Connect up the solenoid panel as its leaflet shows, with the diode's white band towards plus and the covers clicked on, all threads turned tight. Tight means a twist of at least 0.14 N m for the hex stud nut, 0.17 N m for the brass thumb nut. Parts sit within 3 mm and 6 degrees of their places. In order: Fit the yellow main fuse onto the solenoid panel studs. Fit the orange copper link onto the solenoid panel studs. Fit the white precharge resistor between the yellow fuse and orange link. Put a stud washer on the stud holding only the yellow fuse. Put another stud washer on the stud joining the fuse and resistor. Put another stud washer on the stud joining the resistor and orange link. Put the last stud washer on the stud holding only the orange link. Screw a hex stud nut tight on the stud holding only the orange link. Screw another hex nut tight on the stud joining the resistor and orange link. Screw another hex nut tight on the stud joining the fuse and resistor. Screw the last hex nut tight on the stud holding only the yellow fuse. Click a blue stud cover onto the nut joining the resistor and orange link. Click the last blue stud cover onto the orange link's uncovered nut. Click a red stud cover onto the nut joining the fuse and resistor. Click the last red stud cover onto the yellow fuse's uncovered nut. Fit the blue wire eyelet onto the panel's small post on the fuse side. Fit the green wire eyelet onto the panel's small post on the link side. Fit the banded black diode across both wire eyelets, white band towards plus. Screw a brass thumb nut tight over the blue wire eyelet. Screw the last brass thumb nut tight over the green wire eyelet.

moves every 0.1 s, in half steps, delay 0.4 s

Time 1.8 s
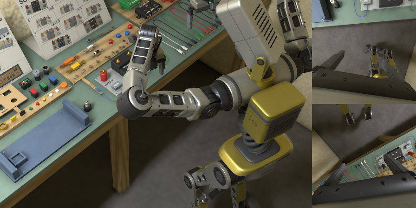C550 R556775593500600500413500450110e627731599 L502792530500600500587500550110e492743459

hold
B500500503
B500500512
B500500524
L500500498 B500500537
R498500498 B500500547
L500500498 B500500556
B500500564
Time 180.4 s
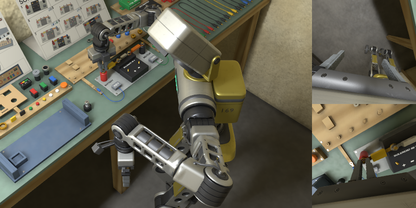C550 R453837584500600500589500545012e506798630 L487792431500600500495500600110e545743390

hold
R500500500500496500510
R500500500500486500506
R500500500500446500500
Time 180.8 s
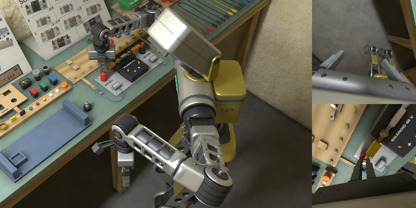C550 R453837584500600500600500506012e506799630 L487792431500600500495500600110e545743390

R500500500500406500500
R500500500500390500500
R500500500500386500500
R500500500500386500500
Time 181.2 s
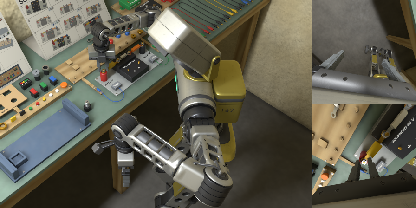C550 R453837584500600500599500516018e506798630 L487792431500600500495500600110e545743390

R500500500500386500500
R500500500500386500500
R500500500500386502500
R500500500500384502500
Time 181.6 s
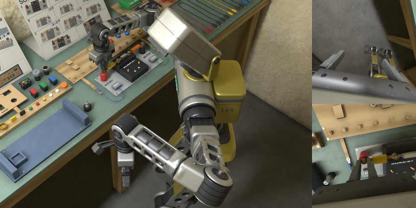C550 R453837584500600500555500584018e506797631 L487792431500600500495500600110e545743390

R500500500500384500500
R500500500500386500500
R500500500500386500500
R500500500500386500500
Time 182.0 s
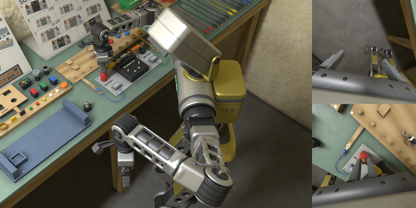C550 R453837584500600500472500596018e506796631 L487792431500600500495500600110e545743390

R500500500500386500500
R500500500500386500500
R500500500500384500500
R500500500500384500500
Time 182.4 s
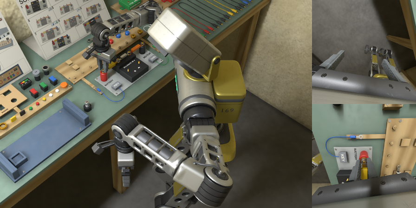C550 R453837584500600500409500540018e506795631 L487792431500600500495500600110e545743390

R500500500500386500500
R500500500500386500500
R500500500500386500500
R500500500500386500500
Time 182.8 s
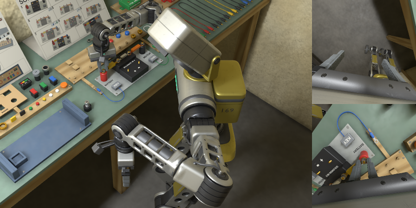C550 R453837584500600500410500456018e506794632 L487792431500600500495500600110e545743390

R500500500500386500500
R500500500500386502500
R500500500500394502500
R500500500500432500500
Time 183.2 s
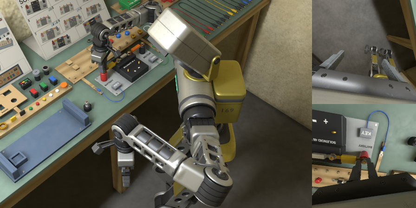C550 R453837584500600500486500401018e506793632 L487792431500600500495500600110e545743390

hold
R500500500
hold
R500500500500502500482
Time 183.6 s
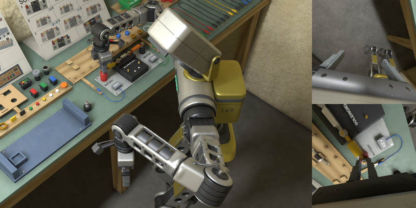C550 R453837584500600500552500414018e506792632 L487792431500600500495500600110e545743390

R500500500500514500500
R500500500500534500500
R500500500500570500500
R500500500500600500500e500498500
R500500500500614500500
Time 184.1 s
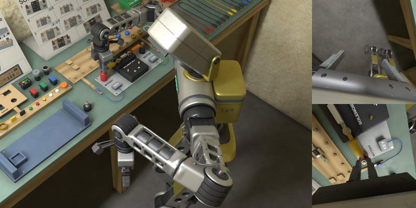C550 R453837584500600500555500417012e506792632 L487792431500600500495500600110e545743390

R500500502500618498500
R500500502500618498500
R500500500500618500500
R500500500500618500500
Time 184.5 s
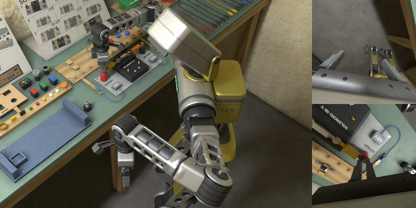C550 R453837584500600500509500400012e506792632 L487792431500600500495500600110e545743390

R500500500500616500500
R500500500500616500500
R500500500500618500500
R500500500500618500500
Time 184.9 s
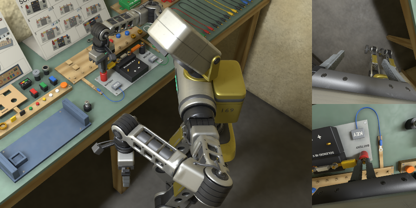C550 R453837584500600500428500430012e506793632 L487792431500600500495500600110e545743390

R500500500500618500500
R500500500500618500500
R500500500500618500500
R500500500500618500500
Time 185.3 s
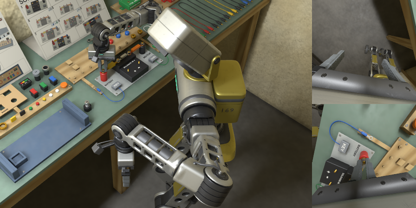C550 R453837584500600500401500512012e506794632 L487792431500600500495500600110e545743390

R500500500498618500500e500498500
R500500500498616500500
R500500500500616498500
R500500500500618498500
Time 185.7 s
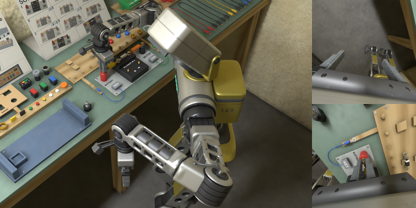C550 R453837584500600500447500585012e506796631 L487792431500600500495500600110e545743390

R500500500500614500500
R500500500500590500500
R500500500500562500500
R500500500500534500500
